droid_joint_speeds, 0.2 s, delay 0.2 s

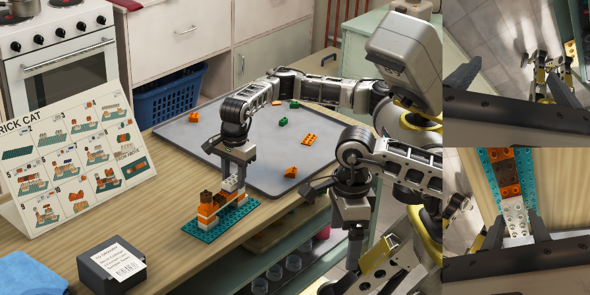R joints 88 31 -79 92 -92 100 14, 473 -122 93, 0 0 -100, 72 -69 0, 40. L joints 5 121 18 106 127 -101 23, 319 377 283, 0 0 -100, 0 -100 0, 110. Torso joints 308. Base. Camera 631 1316 1081, -7 -85 -52, -100 9 0

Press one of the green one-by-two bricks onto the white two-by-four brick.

[0.13, 0.00, 0.08, 0.00, 0.12, 0.14, 0.02, 0.64, 0.00, 0.00, 0.00, 0.00, 0.00, 0.00, 0.00, 0.00, 0.001, 0.000, 0.000, 0.00]
